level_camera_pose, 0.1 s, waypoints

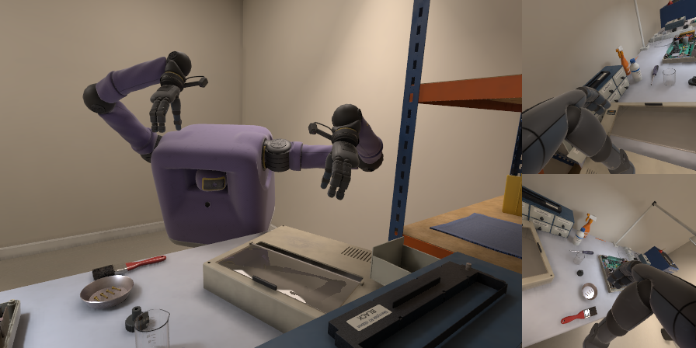R -246 22 781, 0 100 0, -22 0 -98, 83, tips 17 -11 104, 26 92 107, 7 92 107. L 162 150 645, -26 96 -6, -3 5 100, 83, tips 17 11 104, 26 -92 107, 7 -92 107. Camera 390, 0 18 98, 100 -2 0
R438506445500600500478500402083t500500500i500500500m500500500 L540538411474596494497505600083t500500500i500500500m500500500

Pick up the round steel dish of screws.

R438505445500600500479500402083 L518548404477597489508513599083
